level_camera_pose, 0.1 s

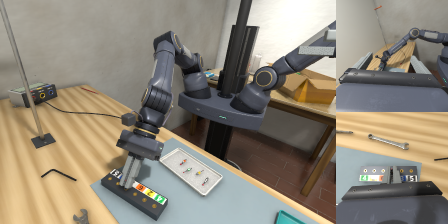R -80 359 312, -28 77 -58, -90 0 43, 6. L 339 16 421, -95 7 30, 30 32 90, 110. Camera 405, 3 45 89, 100 -7 0
R480590328472577442410500543006 L585504355405507530530532590110

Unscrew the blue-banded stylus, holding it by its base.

R480590328492577436401500514006
